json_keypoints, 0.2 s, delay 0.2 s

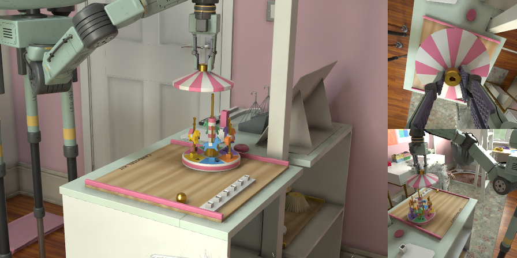R 618 280 1089, 0 -1 -100, 86 50 -1, 30. Base. Camera 1714 -915 1364, -66 70 -28, 72 69 1
{"arm": {"points": [619.0, 281.3, 1209.5, 596.8, 267.7, 1089.6, 640.1, 292.9, 1089.3]}, "base": [0.0, 0.0, 0.000]}

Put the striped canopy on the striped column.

{"arm": {"points": [623.6, 317.5, 1191.9, 615.3, 312.4, 1071.9, 632.6, 322.5, 1072.0]}, "base": [-0.2, 0.0, 0.000]}
